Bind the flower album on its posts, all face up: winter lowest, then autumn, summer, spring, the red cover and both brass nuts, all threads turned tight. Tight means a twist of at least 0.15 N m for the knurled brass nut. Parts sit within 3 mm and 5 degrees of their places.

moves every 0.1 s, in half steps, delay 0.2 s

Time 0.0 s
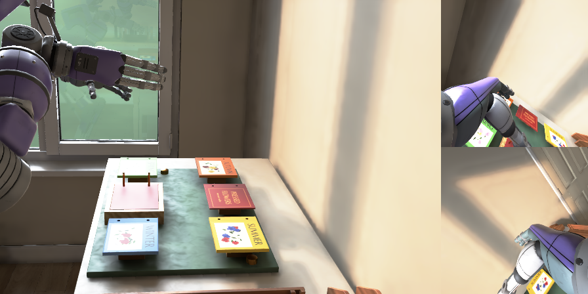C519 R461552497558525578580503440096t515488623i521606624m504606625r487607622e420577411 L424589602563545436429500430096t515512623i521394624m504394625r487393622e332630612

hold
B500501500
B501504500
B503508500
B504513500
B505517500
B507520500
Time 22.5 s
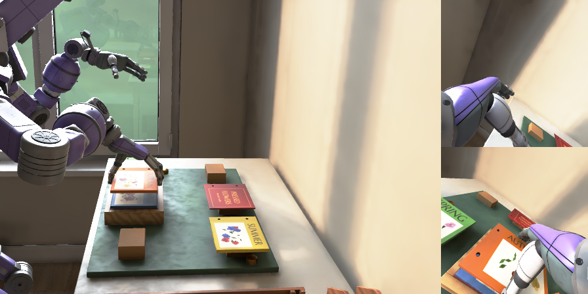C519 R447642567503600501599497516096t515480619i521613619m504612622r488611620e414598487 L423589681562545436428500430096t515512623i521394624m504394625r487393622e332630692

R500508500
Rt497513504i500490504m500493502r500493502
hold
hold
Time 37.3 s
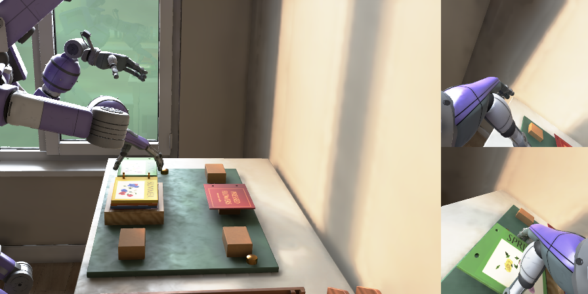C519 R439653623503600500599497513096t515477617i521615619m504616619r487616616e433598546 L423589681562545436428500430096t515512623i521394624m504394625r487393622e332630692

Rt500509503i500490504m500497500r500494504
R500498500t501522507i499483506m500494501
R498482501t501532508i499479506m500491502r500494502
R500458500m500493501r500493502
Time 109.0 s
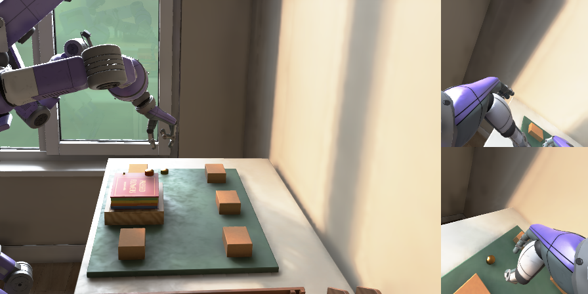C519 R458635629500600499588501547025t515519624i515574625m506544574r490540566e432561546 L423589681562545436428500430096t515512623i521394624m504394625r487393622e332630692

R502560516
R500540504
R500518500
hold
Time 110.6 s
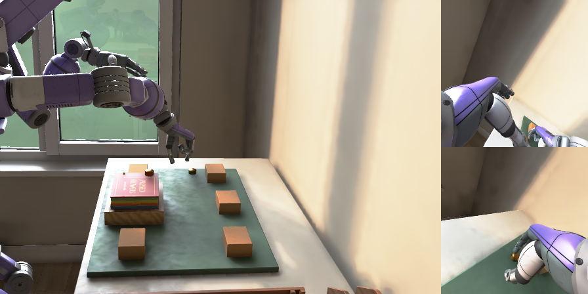C519 R474649639499600500583500555025t515519624i515574625m506544574r490540566e433576557 L423589681562545436428500430096t515512623i521394624m504394625r487393622e332630691

hold
hold
R500500500
R502502499
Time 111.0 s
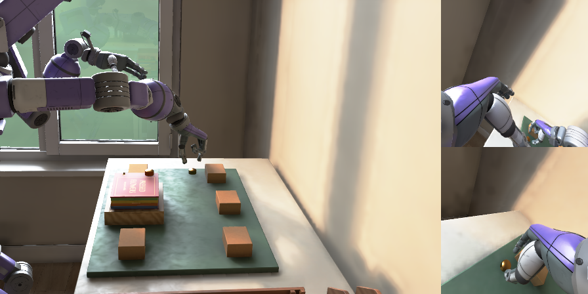C519 R482649640499600500583500556025t515519624i515574625m506544574r490540566e433579560 L423589681562545436428500430096t515512623i521394624m504394625r487393622e332630692

R502512499
R502524499t500502500i500497500
R502534499
R502536499t500507499i501493499m500500499r500500499
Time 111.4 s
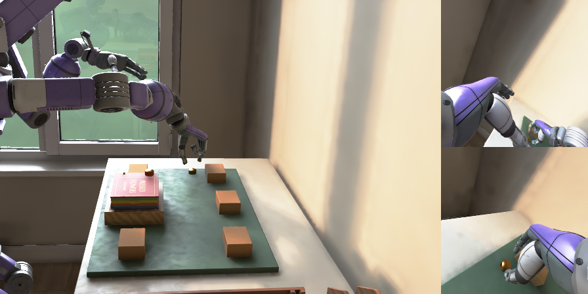C519 R482650639500600500583500556025t515519624i515574625m506544574r490540566e433579560 L423589681562545436428500430096t515512623i521394624m504394625r487393622e332630691

R500528500t500499500i500499500m500500501r500500501
R502518499t500504500i500496500m500499500r499500500
Rt500499501i500502501m500500501r500500501
R500504500t500503500i500497500
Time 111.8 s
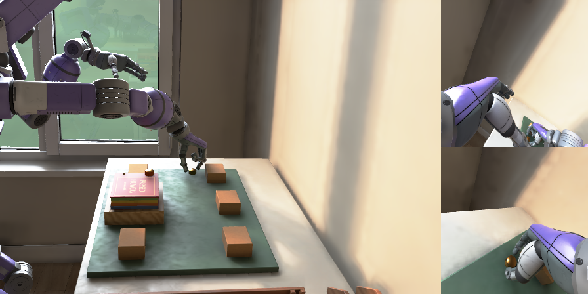C519 R482657639500600500583500556018t515524624i516569625m506544573r490540565e432584561 L423589681562545436428499430096t515512623i521394624m504394625r487393622e332630691

Rt500499500i500502500
Rt500505500i500495500
Ri500495500
hold
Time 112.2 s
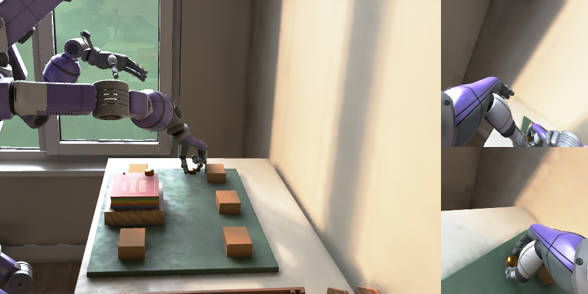C519 R482658639500600500583500556018t515524624i515569625m507544574r490540566e432584561 L423589681562545436428500430096t515512623i521394624m504394625r487393622e332630691

Rt500504500i500496500
Rt500503499i500496499
Rt500507498i501492498m500500498r500500498
Rt501512497i502487496m500500497r500500497
Rt501513497m500500497
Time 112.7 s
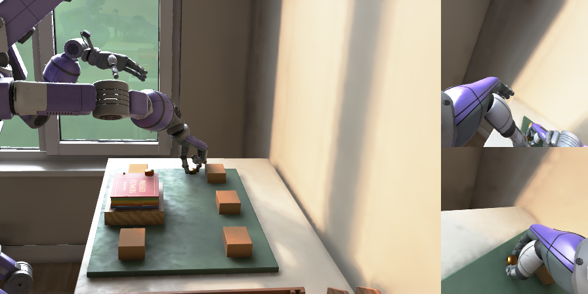C519 R482658639500600500583500556012t515528624i515565626m507544574r490540566e432584561 L423589681562545436428500430096t515512623i521394624m504394625r487393622e332630691

Rt501513497i502487496m500500497r500500497
Rm500500497r500500497
Rm500500497
Rm500500497r500500497
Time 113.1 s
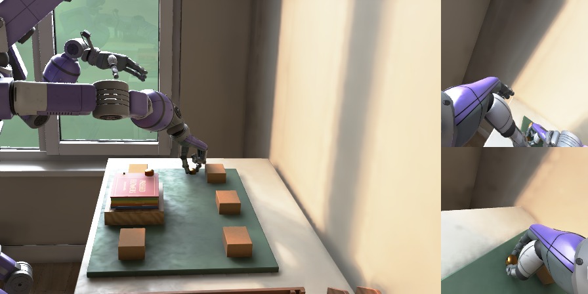C519 R482658639500600500583500556010t515529624i516563625m507544570r490540562e432584561 L423589681562545436428500430096t515512623i521394624m504394625r487393622e332630691

hold
R500488500500498500500m500500497r500501497
R500468500
R499438498500496500500m500500497r500501498
R499412496500494500500
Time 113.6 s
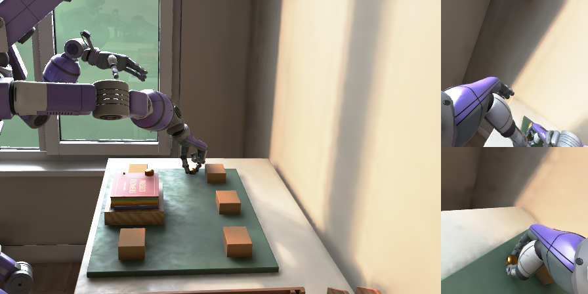C519 R482658639500600500583500556010t515529624i516563625m507544567r490540559e432584561 L424589681562545436428499430096t515512623i521394624m504394625r487393622e332630691

R487402483500490500500m500501498r500501499e505434462
R472408461500488500500e506428438
R455434438500486500500
R444468421500482500500t502513496r499501499
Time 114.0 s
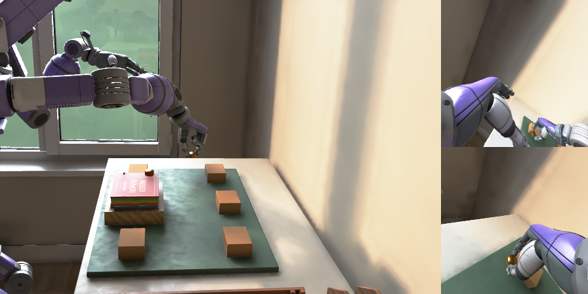C519 R481641638500600500580500560010t515529624i516563625m507544564r490541557e433574556 L424589681562545436428499430096t515512623i521394624m504394625r487393622e332630691

R437492413499482503500
R434502407499482503500
R433504408499482503500
R433504408499482503500
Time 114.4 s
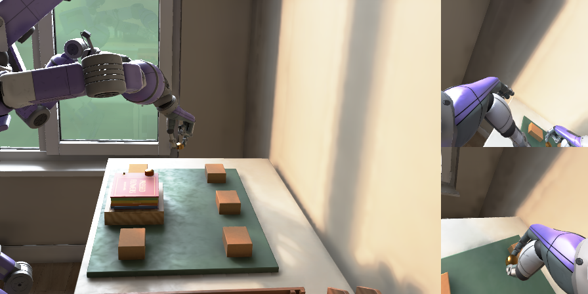C519 R470632622501600500572499569011t515529624i516563625m507545563r490543556e433564535 L423589681562545436428499430096t515512623i521394624m504394625r487393622e332630691

R433504408499484503500e468494399
R433506408499484503500
R433506410501484502500
R435504409500482500500
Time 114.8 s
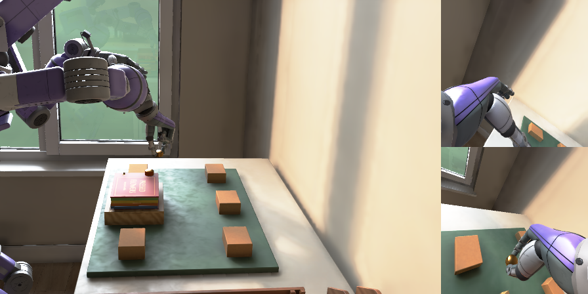C519 R457632603501600500563500577011t515529624i516563625m507545563r489543556e429563512 L423589681562545436428500430096t515512623i521394624m504394625r487393622e332630691

R444504421498484501500
R459504443499490503500
R474504467499494503500
hold
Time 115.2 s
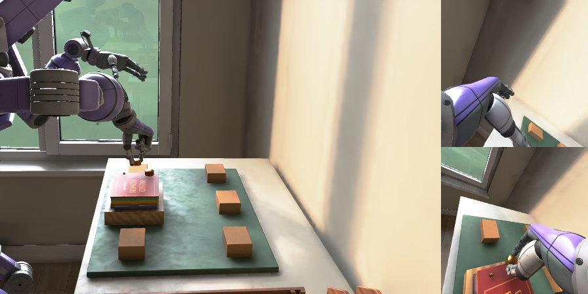C519 R443633584501600501553499584011t515529624i516563625m507545563r489543556e418566491 L423589681562545436428500430096t515512623i521394624m504394625r487393622e332630691

R497502497
hold
R500500500
R497502503
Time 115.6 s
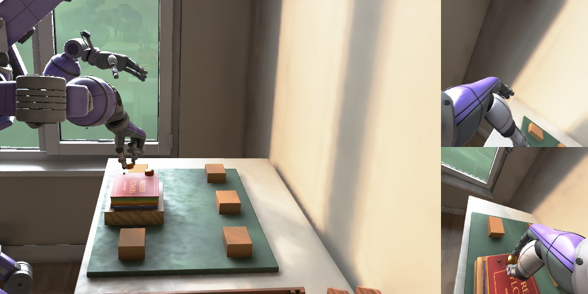C519 R440633580500600500551500586011t515529624i516563625m507545563r489543556e414568487 L423589681562545436428499430096t515512623i521394624m504394625r487393622e332630691

R490506506e504496505
R485512510e507496506
R483514511e509498512
R486514508
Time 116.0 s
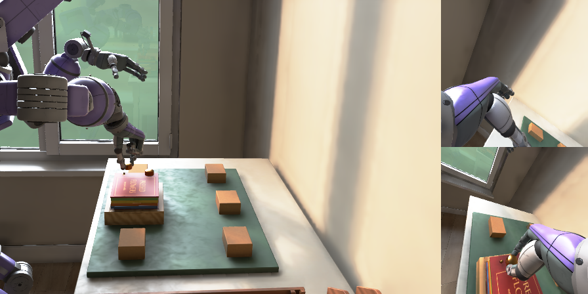C519 R439634581500600500551500586011t515529624i516563625m507545563r489543556e415568487 L423589681562545436428500430096t515512623i521394624m504394625r487393622e332630691

R491512505
R496510501
R500508500
R500508500
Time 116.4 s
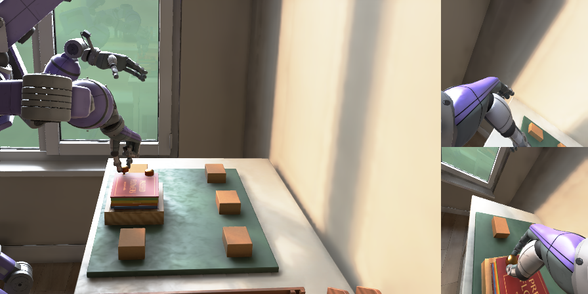C519 R436637582500600500551500586011t515529624i516563625m507545563r489543556e416568489 L423589681562545436428500430096t515512623i521394624m504394625r487393622e332630692

R500506500
R500504500
hold
hold
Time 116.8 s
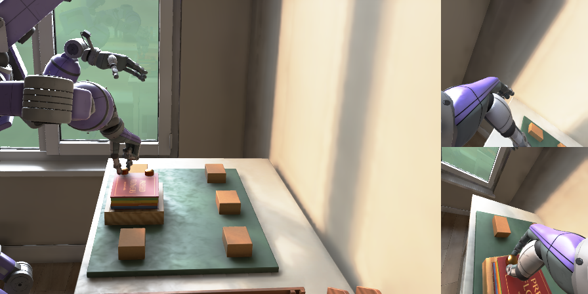C519 R436639582500600500551500586011t515529624i516563625m507545563r489543556e417569489 L423589681562545436428500430096t515512623i521394624m504394625r487393622e332630692

R500502500498540501500t502515496i501486495e512524508
R500502500498580501500t503517495i502484494
R500500500500602500500
R500500500501606497500t503518495i503482494
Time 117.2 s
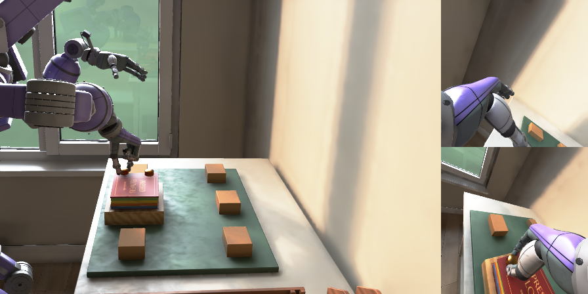C519 R436639582499600499567501574010t515529624i515563625m507545563r489543556e418571490 L423589681562545436428499430096t515512623i521394624m504394625r487393622e332630692

R500500500499608498500t502520494i503481494
R500500500500610500500
R500500500498608501500e540486615
R498502501497608499500t503518494i503482494e526454618 Le499500496
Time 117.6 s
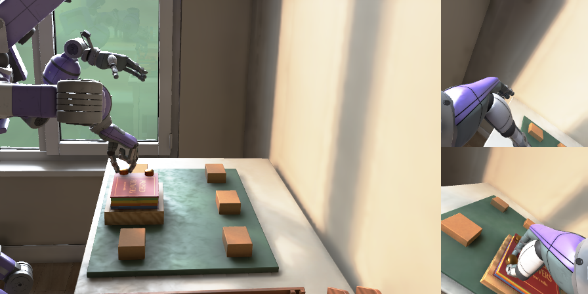C519 R436639582499600500600501506010t515529624i515563625m507545563r489543556e428573506 L423589681562545436428500430096t515512623i521394624m504394625r487393622e332630692

R500500500497610499500t503516495i503483494e510430614
R500500500498608501500t503515496i502484495e497432598
R500500500498610501500i502485495e494456579
R500500500498610501500t503515496
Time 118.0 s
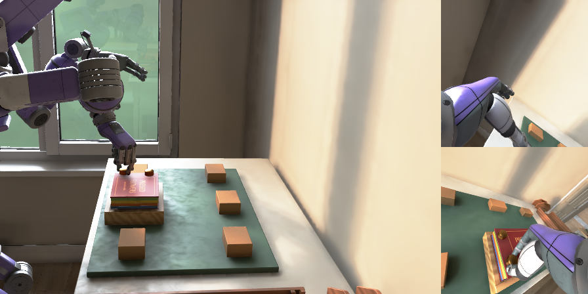C519 R436639582500600501574501433010t515529624i515563625m507545563r489543556e433565529 L423589681562545436428500430096t515512623i521394624m504394625r487393622e332630691

R500500500498610501500e504514526
R500500500500608500500
R500500500500608500500
R500500500500608500500
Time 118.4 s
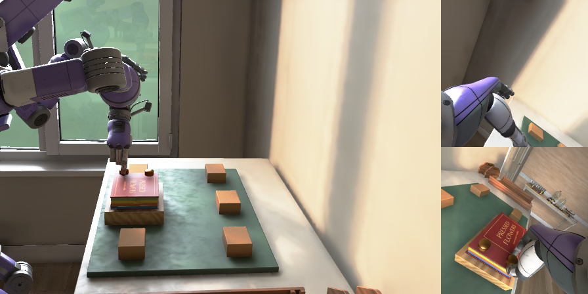C519 R436639582500600500502500400010t515529624i515563625m507545563r489543556e433562541 L423589681562545436428500430096t515512623i521394624m504394625r487393622e332630691

R500500500500608500500t502514496i502486496e503514473
R500502500500608500500
R500500500500608500500
R500500500500606500500
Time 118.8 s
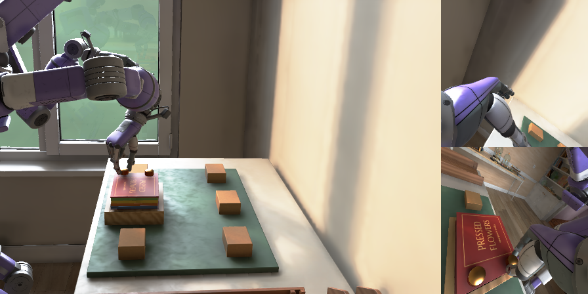C519 R436639582500600500429500430010t515529624i515563625m507545563r489543556e434566538 L423589681562545436428500430096t515512623i521394624m504394625r487393622e332630691

R500500500500606500500
R500500500502608499500
R500500500502606499500
R500500500500608500500
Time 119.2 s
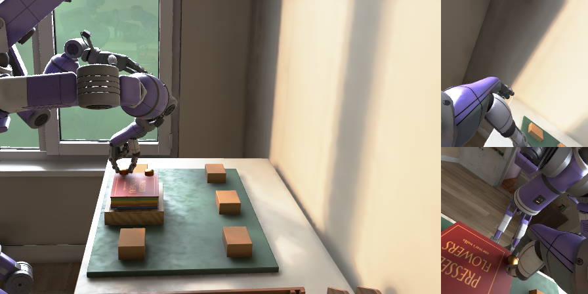C519 R436639582500600499400500502010t515529624i515563625m507545563r489543556e433569525 L423589681562545436428500430096t515512623i521394624m504394625r487393622e332630692

R502502499500608500500t502513497i502487496
R502502499502608499500e458484420
R502500499502602499500t502512497
R502500499500598500500e461482442
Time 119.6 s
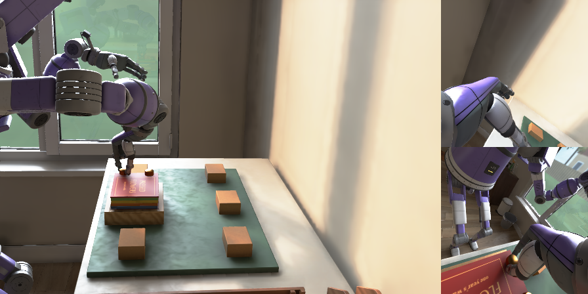C519 R436639582500600499432501573010t516529624i515564625m507545563r489543556e427568506 L423589681562545436428500430096t515512623i521394624m504394625r487393622e332630692

R500502500500574500500t501506498i501493498
R500500500502536499500t499500500i500499500
Rt500499500i500501500
Rt500499500i500502500
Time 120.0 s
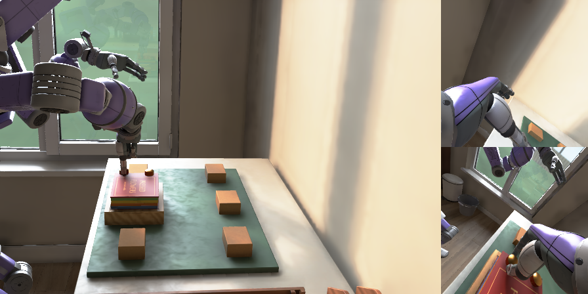C519 R436639582500600500486500599011t516528624i515564625m507545563r489543556e420564495 L423589681562545436428500430096t515512623i521394624m504394625r487393622e332630691

Rt501498500i500502500
Rt501497500i500503500
Rt500497500
Rt500499500i500502500m500499504r500499504
Rt499500500m500498507r500499505
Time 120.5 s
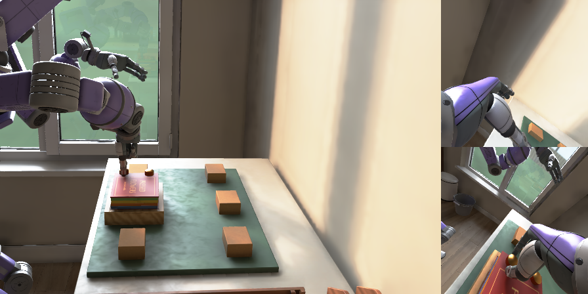C519 R436639582500600500488500599016t516525624i515567626m507545563r489543556e419563494 L423589681562545436428500430096t515512623i521394624m504394625r487393622e332630691

Rm500498508r501499505
R500502500500478500500m500500503r501499505e508524503
R500502500500436500500m500500502r500499505
R500500500500406500500m499500502r500499504
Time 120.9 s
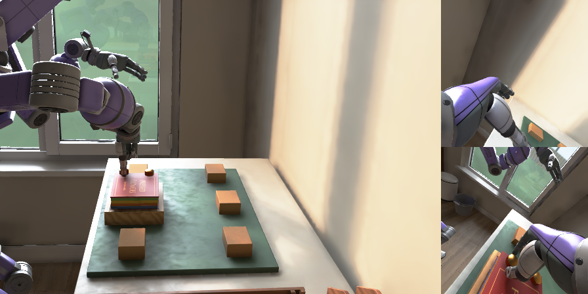C519 R436639582500600500486500599016t515525624i515569626m507543570r490542561e419563494 L423589681562545436428500430096t515512623i521394624m504394625r487393622e332630691

R501498502500396500500r500499503
R500500500500394500500m500500502
R498500501500392500500m500501502
R500502500498394501500
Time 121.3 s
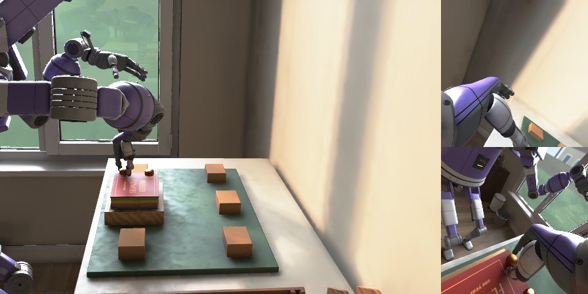C519 R436639582501600500426500568016t515525624i515569626m506543572r490540566e426571502 L424589681562545436428500430096t515512623i521394624m504394625r487393622e332630691

R500502500498392501500e528496596
R501500502499390498500e519486589
R500500500499390498500m500500501
R501500497497394499500e505486569
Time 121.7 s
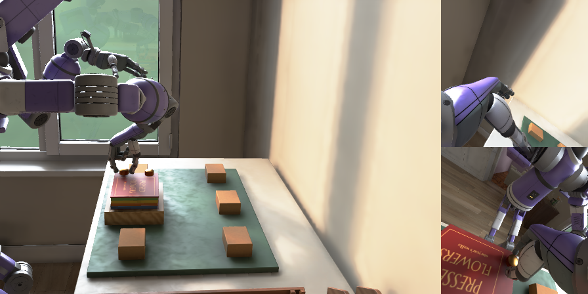C519 R436639582499600501400499494017t515525624i515569626m506543574r490540566e433573521 L424589681562545436428500430096t515512623i521394624m504394625r487393622e332630691

R502500499499392498500
R502500499499392498500e498474550
R500502500499394498500e493460543
R500500500499394498500e489452534
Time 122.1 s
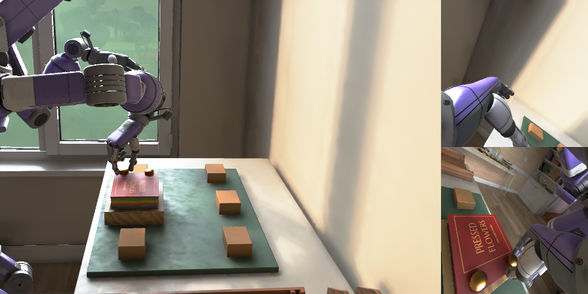C519 R436639582499600501435500424017t515525624i515569626m506543574r490540566e435570536 L424589681562545436428500430096t515512623i521394624m504394625r487393622e332630691

R500500500500394500500
R500500500500394500500
R500500500500394500500e494474483
R500500500500394500500
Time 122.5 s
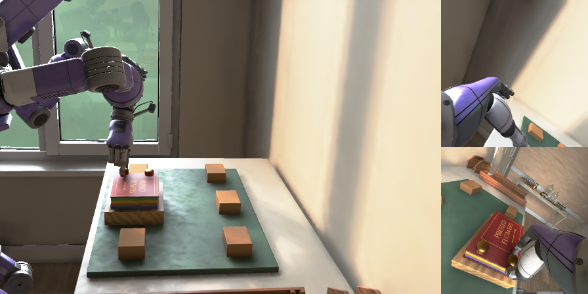C519 R436639582500600500511500401017t515525624i515569626m506543574r490540566e433562542 L423589681562545436428500430096t515512623i521394624m504394625r487393622e332630691

R500498500500392500500
R500500500500396500500
R500500500500394500500
R500500500500394500500
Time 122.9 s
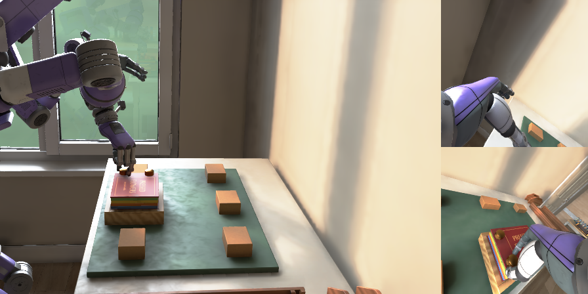C519 R436639582500600500579500438017t515525624i515569626m506543574r490540566e432557536 L423589681562545436428500430096t515512623i521394624m504394625r487393622e332630691

R500500500503390501500e476530376
R499500498503394501500e467550363
R501500497502394499500e454552370
R502500499500398500500
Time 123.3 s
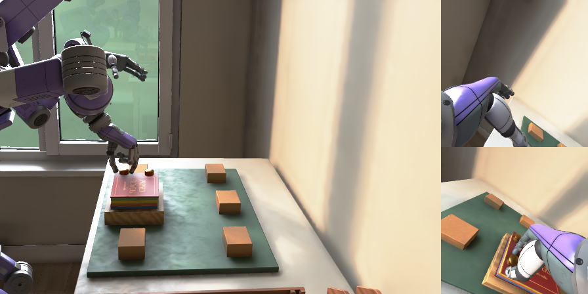C519 R436639582499600500599501514017t515525624i515569626m506543574r490540566e428558516 L423589681562545436428499430096t515512623i521394624m504394625r487393622e332630691

R502500499500406500500
R504500499503414501500
R504500499503450501500
R504498500502482499500
